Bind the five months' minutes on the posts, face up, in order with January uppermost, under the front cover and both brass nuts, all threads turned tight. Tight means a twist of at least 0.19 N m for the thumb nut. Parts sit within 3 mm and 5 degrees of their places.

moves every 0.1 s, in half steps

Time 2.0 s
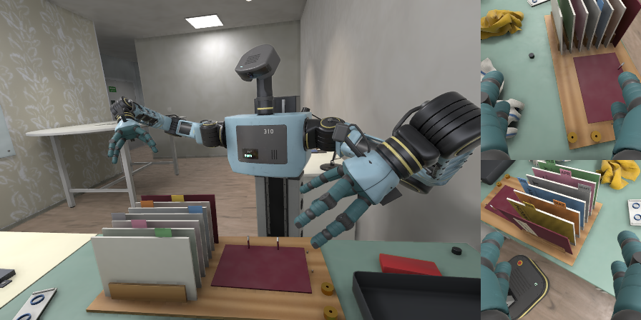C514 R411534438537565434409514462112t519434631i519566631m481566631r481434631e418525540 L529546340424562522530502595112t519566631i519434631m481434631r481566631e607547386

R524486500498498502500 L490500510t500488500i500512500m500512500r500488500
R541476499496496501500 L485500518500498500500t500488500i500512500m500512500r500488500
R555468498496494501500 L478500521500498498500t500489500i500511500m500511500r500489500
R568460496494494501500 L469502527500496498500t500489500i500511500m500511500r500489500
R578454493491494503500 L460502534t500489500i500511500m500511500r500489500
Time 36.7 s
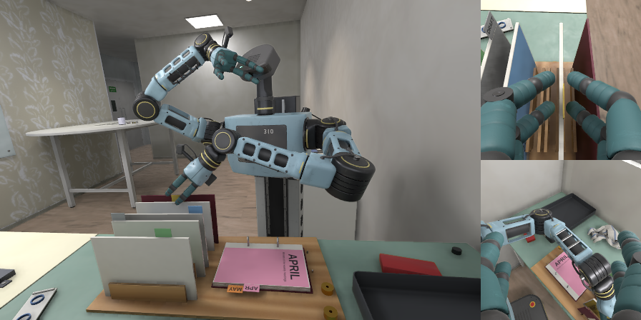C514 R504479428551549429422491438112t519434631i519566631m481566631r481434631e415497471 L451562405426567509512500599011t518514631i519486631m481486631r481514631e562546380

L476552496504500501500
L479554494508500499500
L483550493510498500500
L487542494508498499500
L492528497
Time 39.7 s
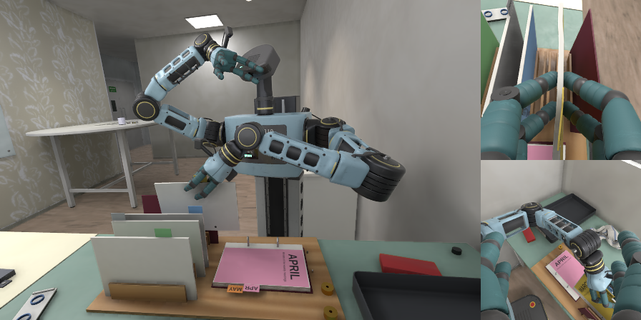C514 R504479428551549429422491438112t519434631i519566631m481566631r481434631e415497471 L469556399427566517511487598000t518507630i519492631m481492630r481507631e578546378

L651494462523502496500
L651498460525502496500
L650502457527502495500
L641508448538502494500
L626516439548502492500
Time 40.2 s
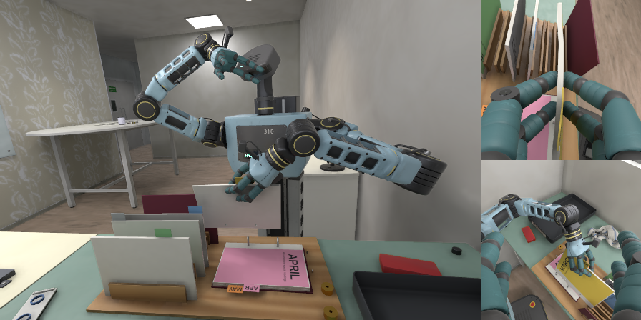C514 R504479428551549429422491438112t519434631i519566631m481566631r481434631e415497471 L495556391428564528511471595000t518507630i519492631m481492630r481507631e606547385

L593526435558502492500
L560534435562502493500
L531542438564502493500
L512550443565502491500
L503556450565502491500
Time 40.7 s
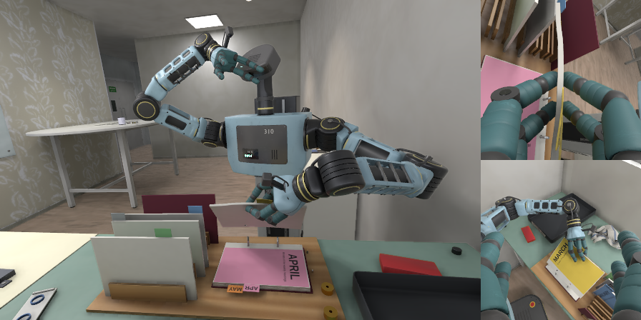C514 R504479428551549429422491438112t519434631i519566631m481566631r481434631e415497471 L508564378432549555509432573000t518507630i519492631m481492630r481507631e609551388

L500560455565502491500
L499564461565502491500t500477486m500535473
L498570465565500491500
L499574471560500492500
L500578478554500493500
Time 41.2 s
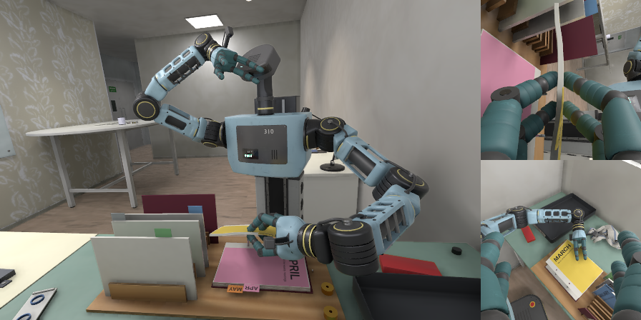C514 R504479428551549429422491438112t519434631i519566631m481566631r481434631e415497471 L508576371435525572506408538000t518507630i519492631m481492630r481507631e598560387

L500572488540500495500
L501560496523500496500
L500540500
L500522502505500497500
hold
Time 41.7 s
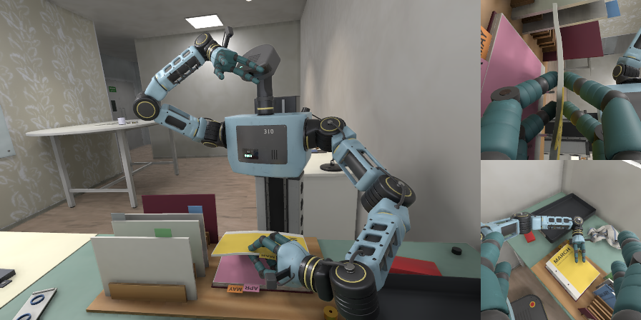C514 R504479428551549429422491438112t519434631i519566631m481566631r481434631e415497471 L508585370436516575504403524000t518507630i519492631m481492630r481507631e591565387

hold
hold
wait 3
L500496502
hold
hold
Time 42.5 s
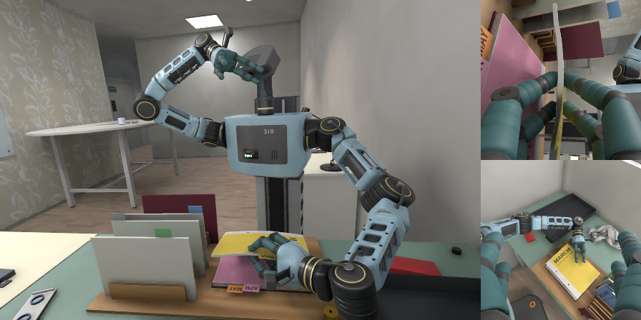C514 R504479428551549429422491438112t519434631i519566631m481566631r481434631e415497471 L507585369436516575503403524000t518507630i519492631m481492630r481507631e591565387

L499498504
hold
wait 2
L502504502
L502510502
L502514502500498500500
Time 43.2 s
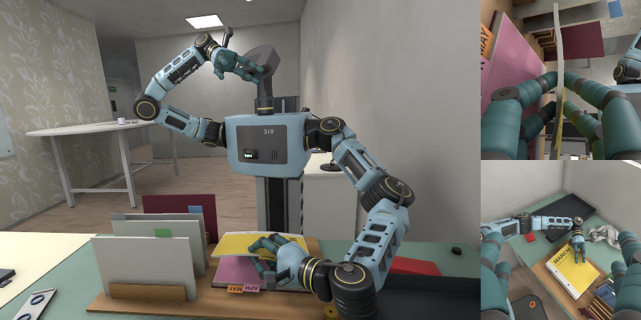C514 R504479428551549429422491438112t519434631i519566631m481566631r481434631e415497471 L507586370436516575503403524000t518507630i519492631m481492630r481507631e591565387

L502514502
L502514502
L502514502
L500514502
L500516502
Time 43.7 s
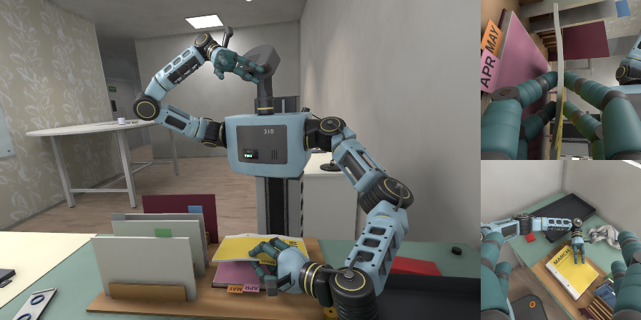C514 R504479428551549429422491438112t519434631i519566631m481566631r481434631e415497471 L507589370435516574503403524000t518507630i519492631m481492630r481507631e591566388

L500518502t500478487r500465472
L502520502
hold
L502508502
hold
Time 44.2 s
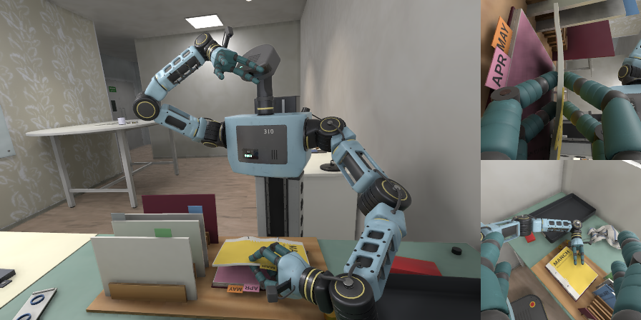C514 R504479428551549429422491438112t519434631i519566631m481566631r481434631e415497471 L508592370435516574503403524000t518507630i519492631m481492630r481507631e589567388

L500500502
hold
hold
Lt500483491i500530480m500528481r500472481
Lt500494497i500511495m500511495r500489495
Lt500501500i500499500m500499500r500501500
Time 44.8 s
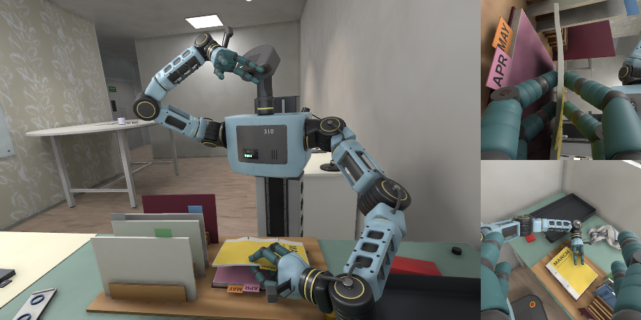C514 R504479428551549429422491438112t519434631i519566631m481566631r481434631e415497471 L507592370435516574503403524000t518508630i519492631m481492630r481507631e589567388

Lt500503500i500497500m500497500r500503500
Lt500504500i500495500m500495500r500505500
Lt500507500i500493500m500493500r500508500
Lr500506500
Li500497500
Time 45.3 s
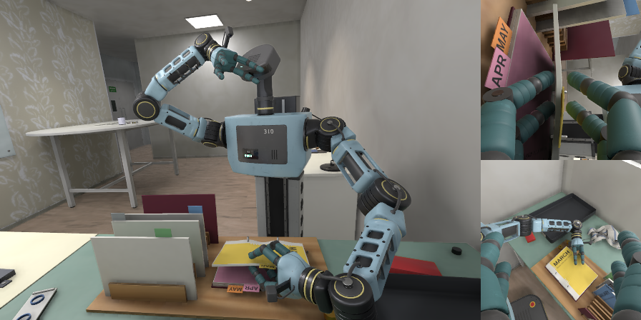C514 R504479428551549429422491438112t519434631i519566631m481566631r481434631e415497471 L507592370435516574503403524014t518515631i519485631m481486631r481515631e589567388

Lm500495501
L500502498498498498500
L501504494495498493500m500495501
L498506489489496482500m500495500
L497508483484496473500e503472484
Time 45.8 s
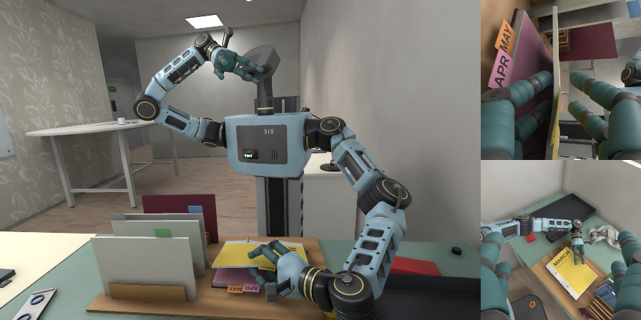C514 R504479428551549429422491438112t519434631i519566631m481566631r481434631e415497471 L507592369435520573499403526016t518516631i519484631m481484631r481516631e590566388

L496510477482494464500
L495510473479494460500m500496500
L493510472477492457500
L492508474477492459500m500502500
L494506477480494464500m500503500
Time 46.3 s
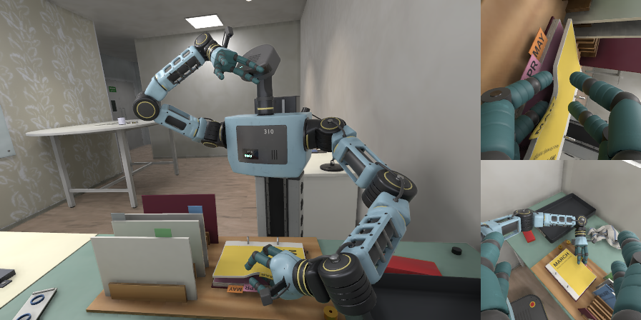C514 R504479428551549429422491438112t519434631i519566631m481566631r481434631e415497471 L506595364440543567477410537017t518516631i519484631m481479631r481516631e589559384

L496504477484496473500
L497502473489498482500
L497494469m500501500
L499468469
L498438475i500501500m500502500r500499500
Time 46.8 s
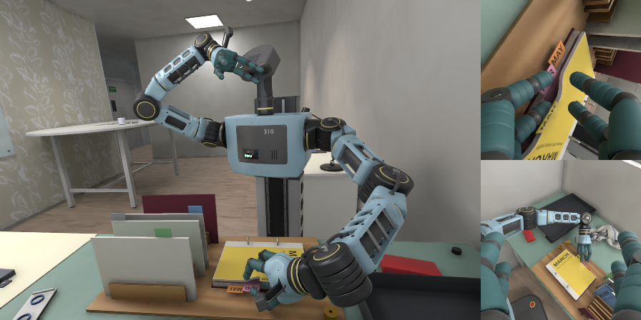C514 R504479428551549429422491438112t519434631i519566631m481566631r481434631e415497471 L505595358446557562462418543017t518516631i519484631m481482631r481516631e585555382

L493402483491502505500t500495499i500510497m500509497r500491497
L486378487480504509500t500498501i500502500m500503500r500498500
L475376494465510514500t500494498i500511496m500511496r500489496
L467384500452516520500t500501501i500498501m500498501r500502501
L460398505443518523500i500497501m500498501r500503501
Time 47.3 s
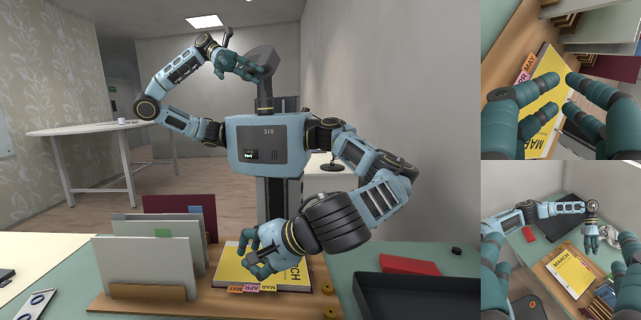C514 R504479428551549429422491438112t519434631i519566631m481566631r481434631e415497472 L502575355445563555469424557004t518512630i519492629m481490629r481509629e586547379

L458408509439520526500t500502501
L456414510438520528500
L451420512436520527500
L441428514436520527500i500499500
L429434514436520527500
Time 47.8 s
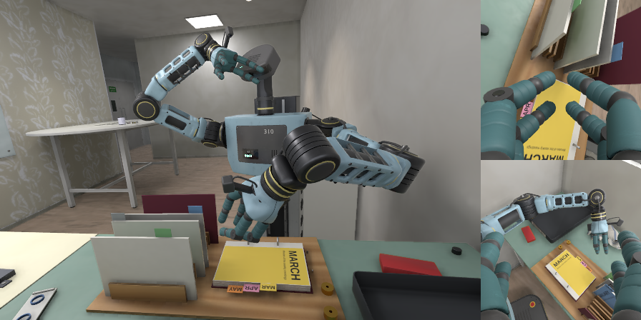C514 R504479428551549429422491438112t519434631i519566631m481566631r481434631e415497471 L493559356439572534490451586011t518514631i519487631m481487631r481513631e587541378

L408448516438520528500e465476492
L387462519439520526500e448480493
L371482520443518524500e432492496
L360500522450516522500e415500499
L364518521462512518500
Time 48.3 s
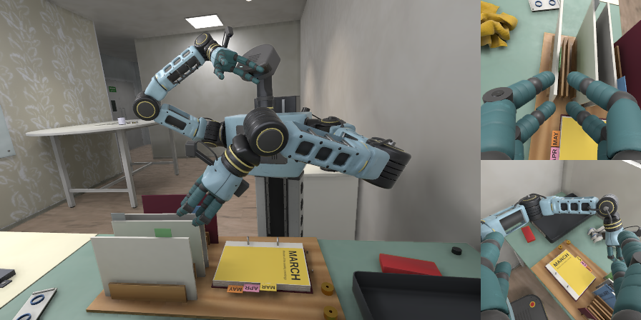C514 R504479428551549429422491438112t519434631i519566631m481566631r481434631e415497471 L471552358431571514507488599012t518514631i519486631m481486631r481513631e577538377

L377534519474508512500
L404536514484504507500
L433532511
L464520506
L485512503
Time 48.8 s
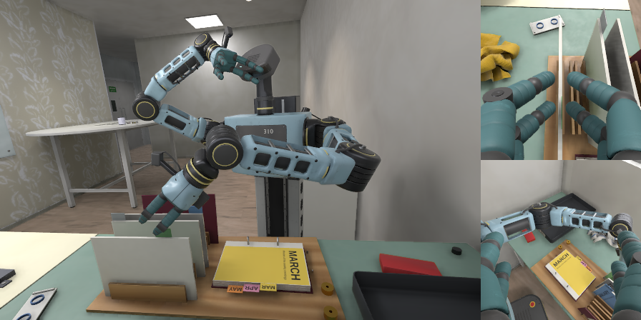C514 R504479428551549429422491438112t519434631i519566631m481566631r481434631e415497472 L453557361428568509512500599012t518514631i519486631m481486631r481513631e563540378

hold
hold
hold
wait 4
L504500501
hold
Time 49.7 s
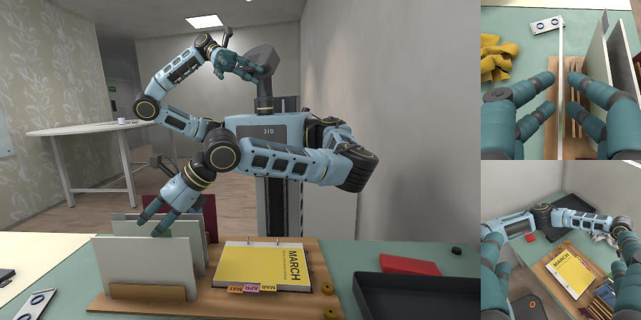C514 R504479428551549429422491438112t519434631i519566631m481566631r481434631e415497472 L452559361427568508511500599012t518514631i519486631m481486631r481513631e563540379

hold
hold
L495510503
L491522503
L485536503
L481546503
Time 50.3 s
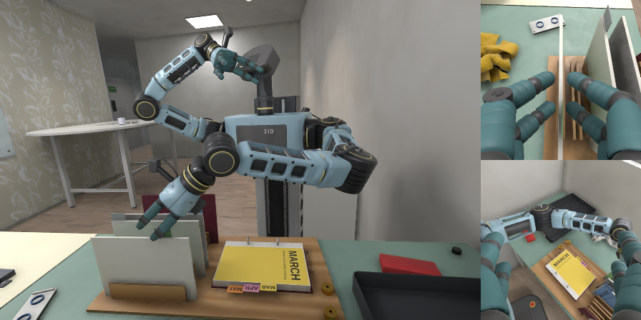C514 R504479428551549429422491438112t519434631i519566631m481566631r481434631e415497472 L451561361427568508511500599012t518514631i519486631m481486631r481513631e562541379

L479552504
L479552504
L481550505
L485540505
L491528505
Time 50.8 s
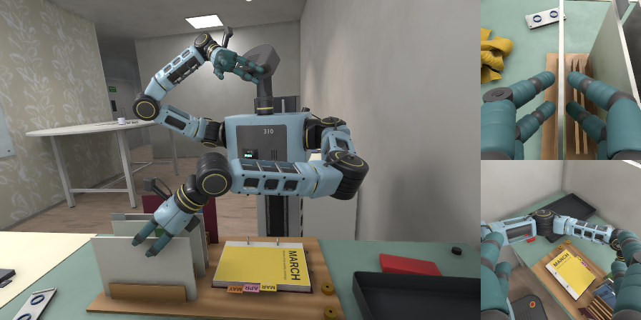C514 R504479428551549429422491438112t519434631i519566631m481566631r481434631e415497472 L447570361427568509511500599012t518514631i519486631m481486631r481513631e559545380

hold
hold
Lt500495500i500505500m500504500r500496500
hold
Lt500495500i500505500m500504500r500496500
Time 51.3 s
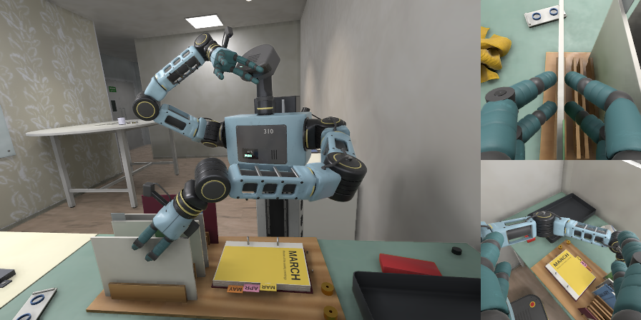C514 R504479428551549429422491438112t519434631i519566631m481566631r481434631e415497472 L446573361427568508511500599007t518511631i519488631m481488631r481512631e558546381

Lt500495500i500505500m500504500r500496500
Lt501500500i500500499m500504500r500496500
Lt500495497i500508496m500507497r500493497
Lt500485492i500523487m500521488r500479488
Lt500477486i500535477m500533477r500468477
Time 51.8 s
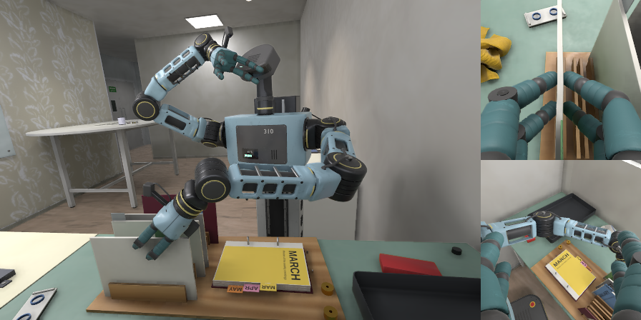C514 R504479428551549429422491438112t519434631i519566631m481566631r481434631e415497472 L446573361427568508511500599000t519508630i519491630m481492631r481508631e558546381

Lt500476485i500537474m500535474r500465474
Li500536474
hold
hold
L506486501
L514470498
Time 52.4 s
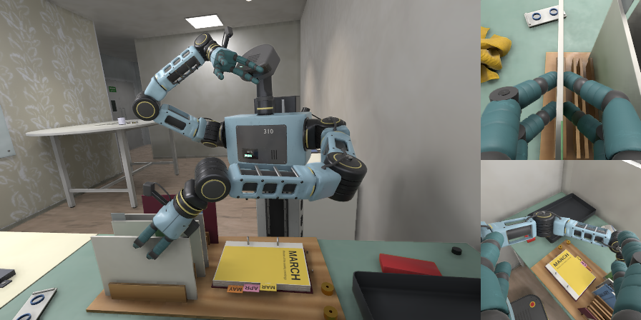C514 R504479428551549429422491438112t519434631i519566631m481566631r481434631e415497472 L446572361427568508511500599000t519507630i519492630m481493630r481507630e558546381

L529442497
L548418494502500500500
L575412487510500500500
L602422475518500499500
L626448465529502497500
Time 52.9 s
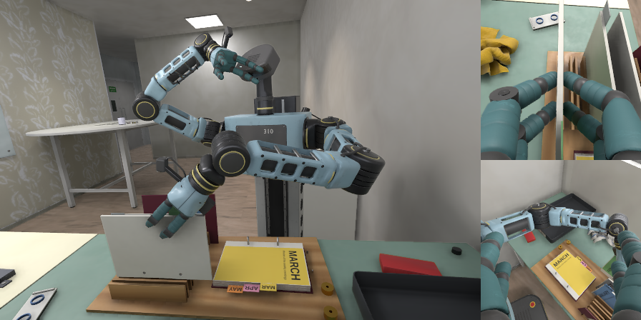C514 R504479428551549429422491438112t519434631i519566631m481566631r481434631e415497472 L456560359427568510511496599000t519507630i519492630m481493630r481507630e566541378

L641470458535502496500
L648488455540502495500
L652498456541502495500
L652504458544502493500
L649510461548502494500
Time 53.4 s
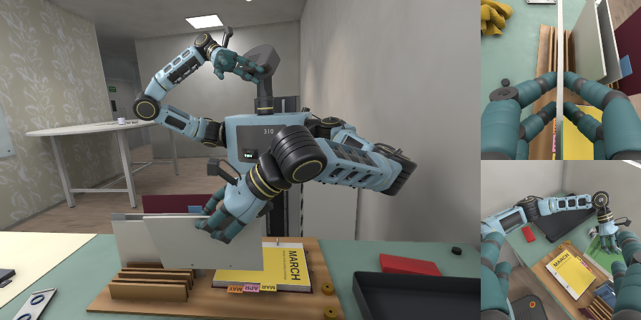C514 R504479428551549429422491438112t519434631i519566631m481566631r481434631e415497472 L486557350430565529511469594000t519507630i519492630m481493630r481507630e583543378

L639518474552502493500
L624528487558502492500
L598538507563504491500
L571546525566504491500
L545554542566502491500
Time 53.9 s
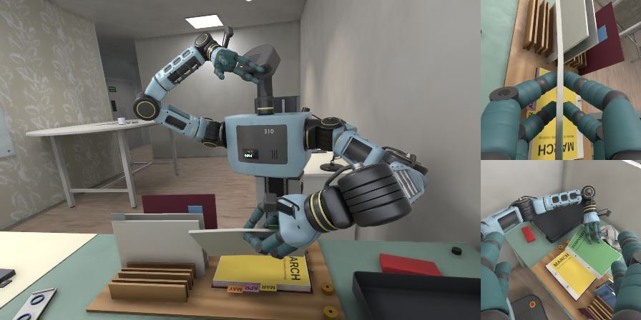C514 R504479428551549429422491438112t519434631i519566631m481566631r481434631e415497472 L507563350433552554510435575000t519507630i519492630m481493630r481507630e590547380

L528560558566502491500
L520566569566502491500
L515570576565502491500
L513576577562502493500
L512578573556502494500
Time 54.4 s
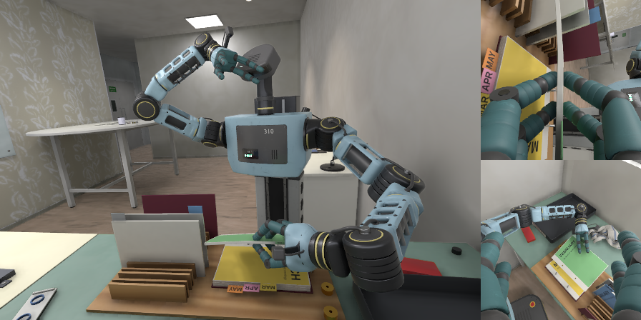C514 R504479428551549429422491438112t519434631i519566631m481566631r481434631e415497472 L511576363436528572506409541000t519507630i519492630m481493630r481507630e593557384

L508572556541502495500
L506560538525502496500
L502540521513500498500
hold
L501508504
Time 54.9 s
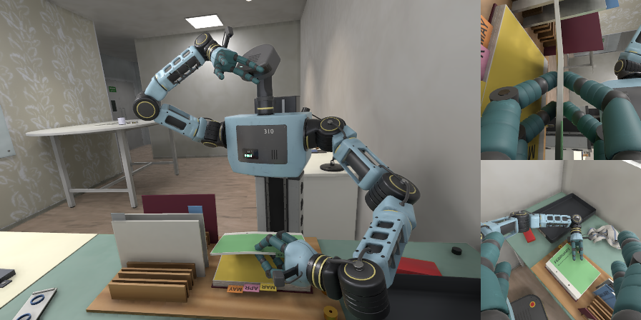C514 R504479428551549429422491438112t519434631i519566631m481566631r481434631e415497471 L511585369437518575504404526000t519507630i519492630m481493630r481507630e594563387

hold
hold
L502504502500502500500
L502508502
L502514502
L500514502
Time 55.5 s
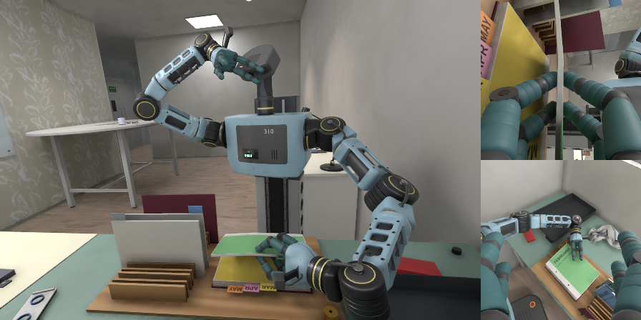C514 R504479428551549429422491438112t519434631i519566631m481566631r481434631e415497471 L512586369437517576504404526000t519507630i519492630m481493630r481507630e593564387

L500516502
L500516502t499477486m501534473
L500518502
L499520504498500500500
hold
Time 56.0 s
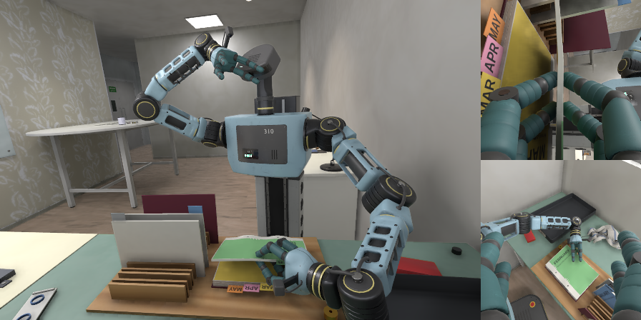C514 R504479428551549429422491438112t519434631i519566631m481566631r481434631e415497471 L512590369437518576504404526000t518507630i519492630m481493630r481507630e592565387

hold
hold
hold
hold
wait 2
L500500502
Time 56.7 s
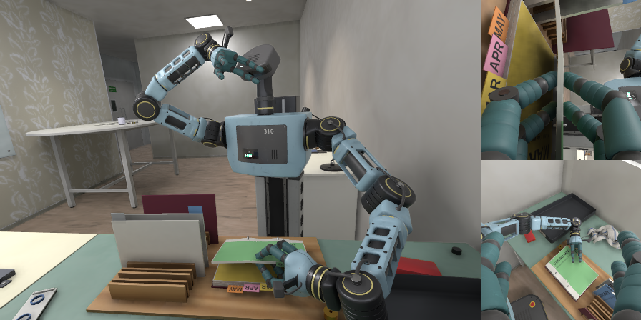C514 R504479428551549429422491438112t519434631i519566631m481566631r481434631e415497471 L511591369437518576504404527000t518507630i519492630m481493630r481507630e592565388

hold
hold
hold
Lt500483491i500528482m500527482r500472482
Lt500494497i500510495m500510495r500490495
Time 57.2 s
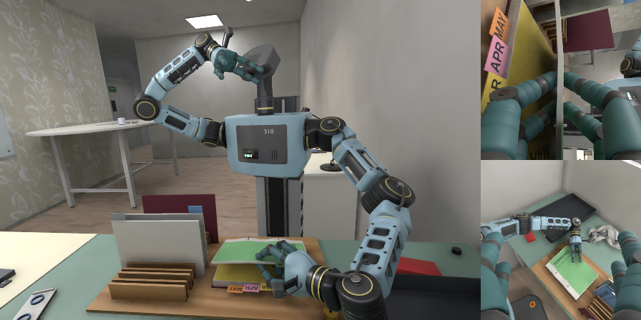C514 R504479428551549429422491438112t519434631i519566631m481566631r481434631e415497471 L511591369437518576504404527000t518507630i519492630m481492630r481508630e591565388

Lt500501500i500499500m500499500r500501500
Lt500503500i500497500m500497500r500503500
Lt500505500i500495500m500496500r500505500
Lt500506500i500494500m500494500r500506500
hold
